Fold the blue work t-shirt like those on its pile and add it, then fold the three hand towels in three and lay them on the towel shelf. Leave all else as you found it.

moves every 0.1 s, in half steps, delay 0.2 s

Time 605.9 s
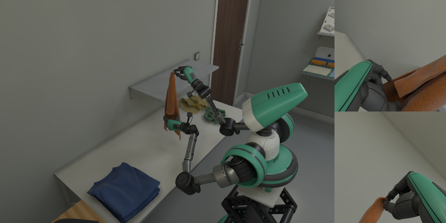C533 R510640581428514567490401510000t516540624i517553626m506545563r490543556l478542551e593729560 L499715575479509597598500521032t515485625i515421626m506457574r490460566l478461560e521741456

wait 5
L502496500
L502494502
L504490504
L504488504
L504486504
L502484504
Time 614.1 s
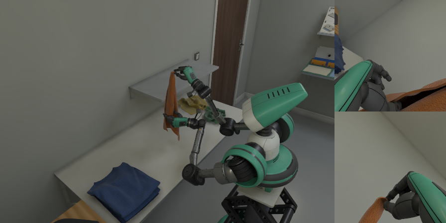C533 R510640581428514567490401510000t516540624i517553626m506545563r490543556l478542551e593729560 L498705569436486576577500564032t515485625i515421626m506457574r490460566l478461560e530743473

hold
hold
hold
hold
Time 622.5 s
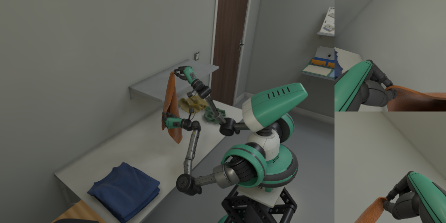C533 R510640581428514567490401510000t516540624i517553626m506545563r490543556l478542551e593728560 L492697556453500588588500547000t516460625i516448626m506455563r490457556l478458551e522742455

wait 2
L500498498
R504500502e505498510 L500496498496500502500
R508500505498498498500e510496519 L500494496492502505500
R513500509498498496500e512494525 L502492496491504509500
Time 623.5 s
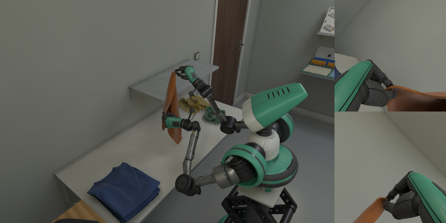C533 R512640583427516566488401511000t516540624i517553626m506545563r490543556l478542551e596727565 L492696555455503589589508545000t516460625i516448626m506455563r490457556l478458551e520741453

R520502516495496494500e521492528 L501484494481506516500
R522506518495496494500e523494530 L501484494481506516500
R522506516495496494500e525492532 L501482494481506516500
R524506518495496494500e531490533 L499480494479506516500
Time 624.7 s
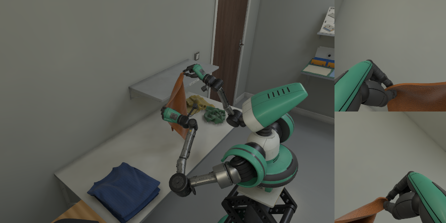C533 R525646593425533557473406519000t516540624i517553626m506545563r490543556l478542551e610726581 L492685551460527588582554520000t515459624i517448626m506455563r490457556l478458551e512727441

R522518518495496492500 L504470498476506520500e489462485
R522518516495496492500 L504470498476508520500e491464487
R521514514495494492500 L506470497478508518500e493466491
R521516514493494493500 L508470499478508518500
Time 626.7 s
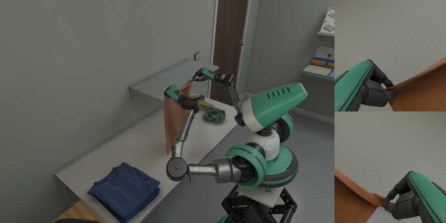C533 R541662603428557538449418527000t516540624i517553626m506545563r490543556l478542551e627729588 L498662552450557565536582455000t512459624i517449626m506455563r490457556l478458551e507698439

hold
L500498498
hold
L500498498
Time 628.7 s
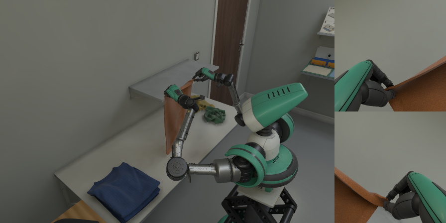C533 R541662603428558538449418527000t516540624i517553626m506545563r490543556l478542551e627730588 L498662552450557565535582455000t512459624i517449626m506455563r490457556l478458551e507698439

hold
hold
hold
hold
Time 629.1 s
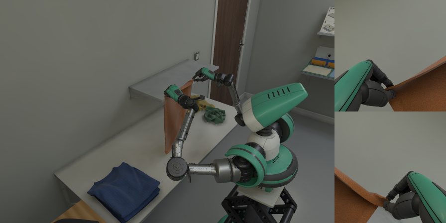C533 R541662603428558538449418527000t516540624i517553626m506545563r490543556l478542551e627730588 L498662552450557565535582455000t512459624i517449626m506455563r490457556l478458551e507698439

hold
R513500491498500498500 L511498489498500498500
R524500482498500496500 L522498478496500496500
R532498475497498494500 L532498471494500497500
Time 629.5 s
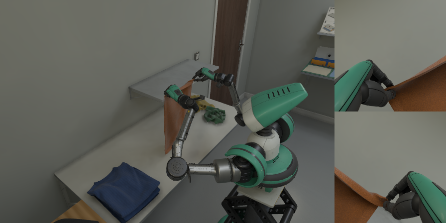C533 R541662603428558538449418527000t516540624i517553626m506545563r490543556l478542551e627730588 L498662552450557565535582455000t512459624i517449626m506455563r490457556l478458551e507698439

R536500473497498492500 L534500471494502497500
R538502473495498490500 L536502471492502495500
R536504473495500490500 L533506469491500493500
R536506473495500490500 L533508469491500493500e503484484
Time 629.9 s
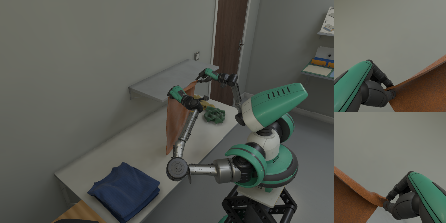C533 R547662599430561537446421528000t516540624i517553626m506545563r490543556l478542551e628729589 L504662547452561563537579452000t512459624i517449626m506455563r490457556l478458551e507697437

R536510473495498490500 L531510469491502493500
R534512475493498489500 L532512471489502493500
R532514477493498487500 L528514473489502491500
R526516482493498487500 L522518480487502491500
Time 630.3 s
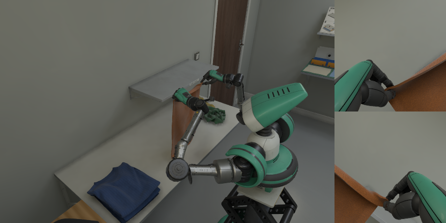C533 R554664593434567534441425530000t516540624i517553626m506545563r490543556l478542551e630728590 L511664541455567560540575447000t512459624i517448626m506455563r490457556l478458551e507694434

R519520488493498487500 L517522484487502491500
R511526493495498488500 L509526489489502493500
R506532497495500490500 L503530494491502493500
R500544502497500492500 L498542498493500495500
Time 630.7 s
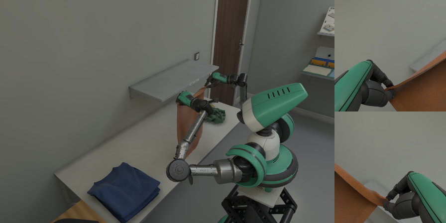C533 R560668589439574529434433533000t516540624i517553626m506545563r490543556l478542551e631727590 L516668536460574555544568441000t512458624i517448626m506455563r490457556l478458551e507694432

R496554504497500494500 L496554502494500497500
R495558507497500494500 L492560505
R495558508 L491558507498500498500
R491554511 L487556509
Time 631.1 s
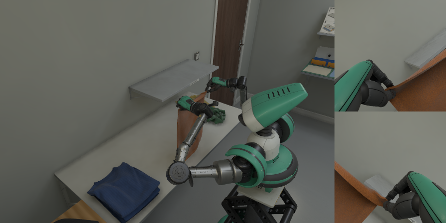C533 R560679588443578527430437534000t516540624i517553626m506545563r490543556l478542551e635734588 L516679536463578551546563437000t512458624i517448626m506455563r490457556l478458551e507698429

R485552515502502500500 L485552511e503518488
R480550520 L477550516500498500500e501520488
R474550524 L472548521e502520496
R470548527500502502500 L468548525
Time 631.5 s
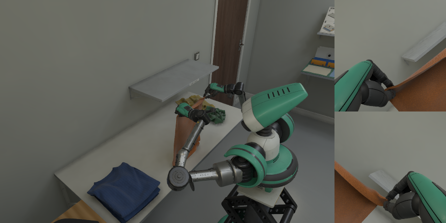C533 R558689590444579527429438534000t516540624i517553626m506545563r490543556l478542551e640740586 L514689537464578550546562437000t513458624i517448626m506455563r490457556l478458551e508701428

R467548531 L464548529502498502500
R463548533 L461548532
R459546536502502502500 L457546532
R457546538 L455546534
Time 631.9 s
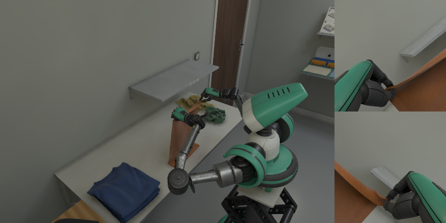C533 R552699595444578527430438535000t516540624i517553626m506545563r490543556l478542551e643746582 L508698543463578550547563438000t513458624i517448626m506455563r490457556l478458551e508706428

R457546538 L455546536502498502500
R457544538502502500500 L455544536
R459544538502504502500 L455544534e502518518
R459544536 L457544532e502516518
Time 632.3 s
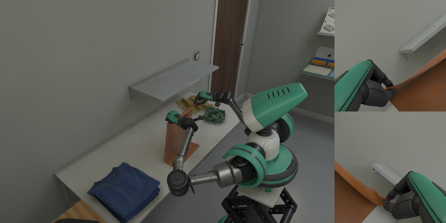C533 R543708602444578528431437535000t516540624i517553626m506545563r490543556l478542551e644750579 L500708550462577551547563438000t513458624i517448626m506455563r490457556l478458551e508711431

R461546536 L459544532502498502500e502516520
R463546533502502502500 L460546530
R467544531 L462544529502498502500
R468544529502502504500 L466544527502498502500
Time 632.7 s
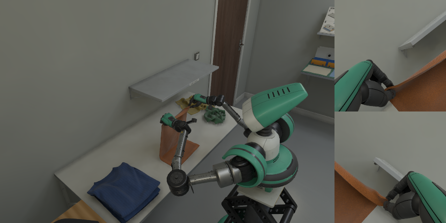C533 R535717609444577529432436536000t516540624i517553626m506545563r490543556l478542551e642752576 L491717557461577551547564439000t513458624i517448626m506455563r490457556l478458551e508715435

R468542529 L466544525502498504500
R468542529502502504500 L466544525502498504500
R468540529 L466542525
R470540529502502502500 L466540525502498502500
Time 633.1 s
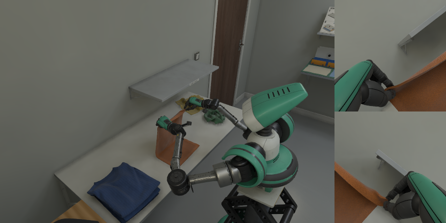C533 R527727616442576530433435536000t516540624i517553626m506545563r490543556l478542551e639753574 L483727563459576551547566441000t513458624i517448626m506455563r490457556l478458551e509720440

R470538527504502504500 L468538525504498504500e504514522
R472538527 L470536523e506514522
R472536525 L470536523e506516524
R474532524502502502500 L470532521502498502500e508516523
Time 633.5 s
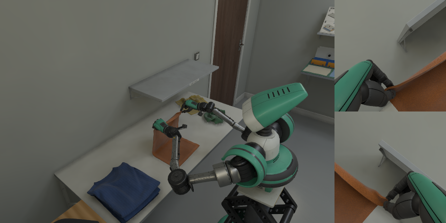C533 R521734621441574532435433536000t516540624i517553626m506545563r490543556l478542551e637754573 L477734568458574552547567443000t513458624i517448626m506455563r490457556l478458551e510723444

R476534524502502504500 L472534519
R476530522 L474530520502500504500
R478530520 L476530518
R480526520502502502500 L477528516502498502500
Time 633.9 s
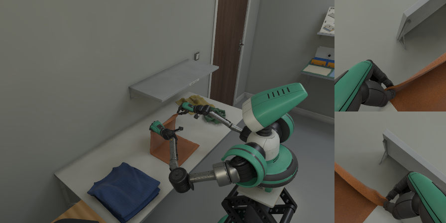C533 R515741626440573533436431536000t516540624i517553626m506545563r490543556l478542551e633754572 L472740573457573553547568444000t513458624i517448626m506455563r490457556l478458551e512726448

R480524520 L477526516
R481522518 L479524514502498502500
R483522516502500502500 L481520514
R485518513 L483518512
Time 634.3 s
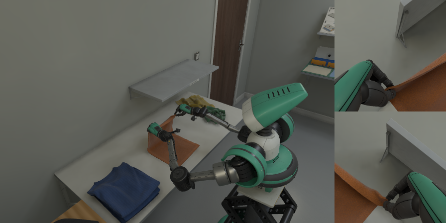C533 R511746630439572534438430536000t516540624i517553626m506545563r490543556l478542551e630753572 L467746577456572554546570445000t513458624i517448626m506455563r490457556l478458551e514729453

R489516513502502502500 L485516509500500502500
R493510509 L490512505
hold
hold
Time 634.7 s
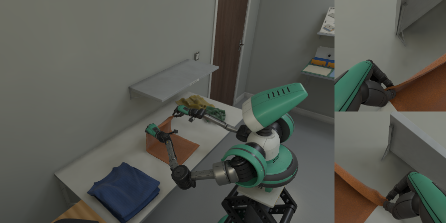C533 R507750632439571535438430535000t516540624i517553626m506545563r490543556l478542551e627751572 L464750580455571554546570446000t513458624i517448626m506455563r490457556l478458551e515731457

hold
hold
hold
hold
hold
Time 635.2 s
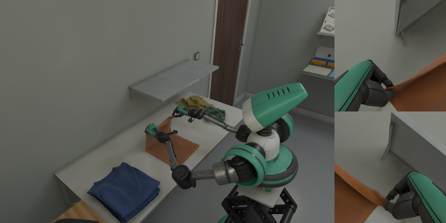C533 R507750633439571535439429535000t516540624i517553626m506545563r490543556l478542551e626751571 L463750580455571554546571446000t513458624i517448626m506455563r490457556l478458551e516731458

hold
R500508500 L496508496
R498518498500500498500 L493518495
R496526498 L493528493500498500500
R496530498500502498500 L491532493
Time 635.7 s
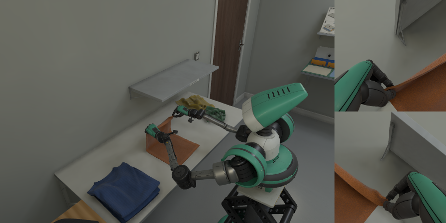C533 R507751632439571535439429535000t516540624i517553626m506545563r490543556l478542551e626752571 L463751580455571554546571446000t513458624i517448626m506455563r490457556l478458551e516732458

R496536496 L491536493498498498500
R496538496500502498500 L493536493e504508502
R500540496500502498500 L495540490498498498500e504510502
R501540494500504498500 L497542490498496498500
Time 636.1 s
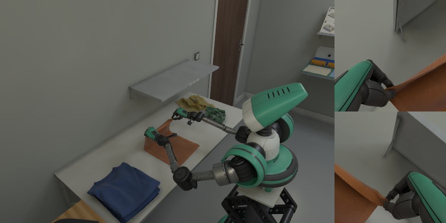C533 R506757632439571535438430536000t516540624i517553626m506545563r490543556l478542551e625752569 L462757579455571554546570446000t513458624i517448626m506455563r490457556l478458551e518734458

R509542489498504496500 L505542486496496498500
R515542487498504496500 L512542481496496498500
R520542480500504496500 L518544476496498496500
R526542478499504494500 L522542474496498496500
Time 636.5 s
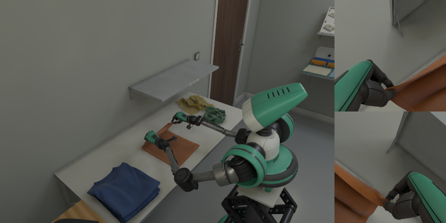C533 R506765630441573535438432538000t516540624i517553626m506545563r490543556l478542551e624755566 L462765578455573552548569446000t513458624i517448626m506455563r490457556l478458551e519737458

R528540477497502494500 L524540474496496498500
R526538480498502496500 L524540474496496498500
R524536482498502496500 L522538476496498496500
R524534480498502496500 L520534476496498496500e502508480
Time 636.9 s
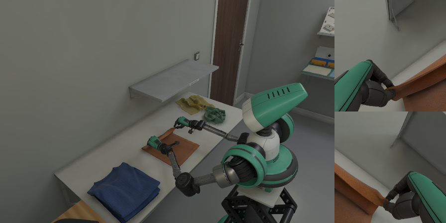C533 R510773626444575535437434540000t516540624i517553626m506545563r490543556l478542551e628760560 L466773573455575549551566445000t513458624i517448626m506455563r490457556l478458551e521741454

R524532482500502496500 L520532478e502506482
R524530482500502496500 L520530478496498498500
R523526484500502496500 L520528480496498496500
R521522486498502496500 L516524480
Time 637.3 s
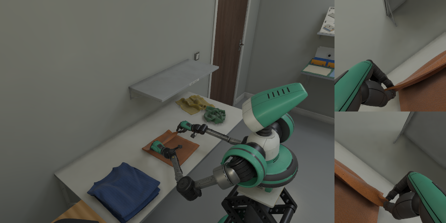C533 R516781621447577535436436542000t516540624i517553626m506545563r490543556l478542551e633765554 L472781568456577547553564445000t513458624i517448626m506455563r490457556l478458551e522744449

R517518488 L515520483498500498500
R513516491 L511516485498500498500
R510510495 L505510492t505475489
hold
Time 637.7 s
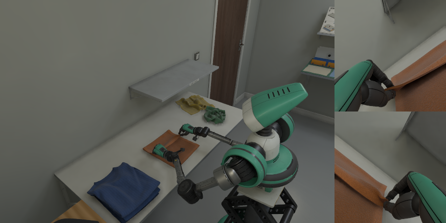C533 R519785618448579534435438544000t515540624i517553626m506545563r490543556l478542551e635766552 L475785565457578545554562444000t513458624i517448626m506455563r490457556l478458551e523746447

hold
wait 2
Rt502521491i504474488m500500501r500500501l500500501 L500500496t505478491i505524489m500500501r500500501l500500501
R502498500t501509496i502489495m500499505r500498503l501499503 Lt504492496i502510495m500501505r501502503l500500503
R504496500t500494500i499506499m500501507r500498505l501498507 L499498494t502508500i499493499m500499507r500501505l501502506
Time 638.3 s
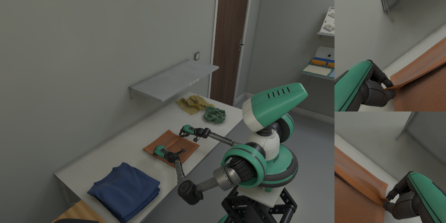C533 R520786617448579534435438544000t515540624i517553626m506545563r490543556l478542551e636767551 L476786565458579545555562444000t513458624i517448626m506455563r490457556l478458551e523746446

R504496500t499489500i498512499m500499509r500498508l500498504 L499498494t503513501i499487500m500501509r500501505l501502507
R504496500t499488501i498512499m500499507l500499502 L502496496t503514501i498487499r500501504l500501503
R502496498i498509500r500500504l500500502 L504496498t501509500i499490500m500501504r500500502l500500502
R502496498t500497500i499503500r500500502 Lt500503500i499497500r500500502l500500502
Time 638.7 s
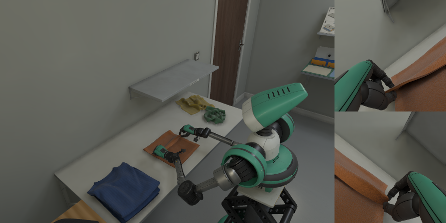C533 R521786617449579534435438544005t515533624i516561625m506544571r490540563l478539556e636767551 L476785564457579545555562444004t515467624i516440625m506456572r490459562l478460557e523746445

R502496498 L502498498t500499500r500500502l501501502
Rt500501500i500499500l500500502 Lr500500502
Lt500499500i500501500r500500502
R500498500
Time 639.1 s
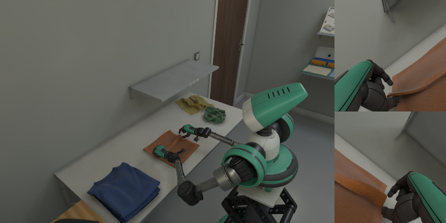C533 R521785617449579534435438544012t515528624i515566625m507544574r490540566l478540558e637767551 L476785563457579545555562444013t515473624i515434625m506456574r490459564l478460559e523746445

Lr500501501
hold
hold
hold
L500500502
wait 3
